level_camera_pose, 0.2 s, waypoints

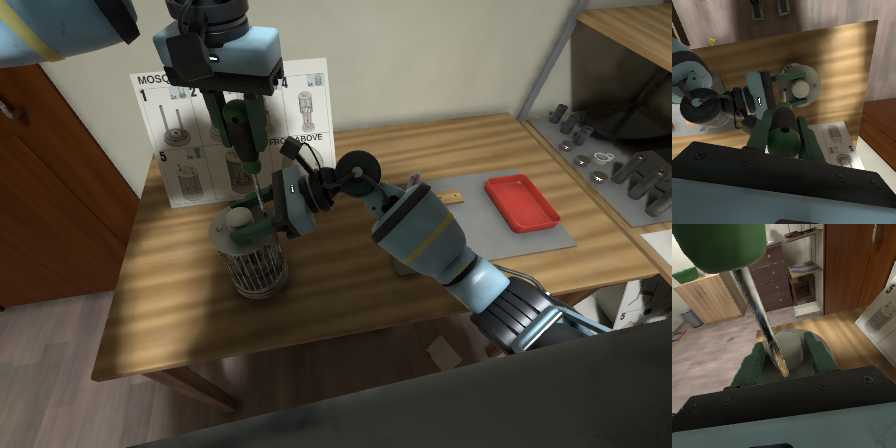R -159 394 313, -93 31 -19, -19 1 98, 55. L -116 239 325, -1 100 -1, -98 -1 18, 33. Base. Head -12 52. Camera 1339, 0 79 61, 100 0 0
R460598328407531481481501598055 L471560331499600499402499518033 B500500500 E500500

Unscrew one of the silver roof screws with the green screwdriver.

L471560331499600499403499524000
